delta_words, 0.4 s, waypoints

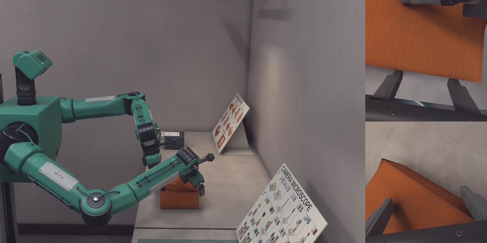R 60 680 1578, 15 74 66, 58 47 -66, 105. L -79 667 1573, 25 97 -1, 1 -1 -100, 70. Base. Camera 757, 1 26 97, 100 -2 0

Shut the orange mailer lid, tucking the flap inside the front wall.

R right 4 down 16 near 1 tipnear 7 cw 2 close 1 L left 37 up 32 away 28 tipaway 0 B500500500
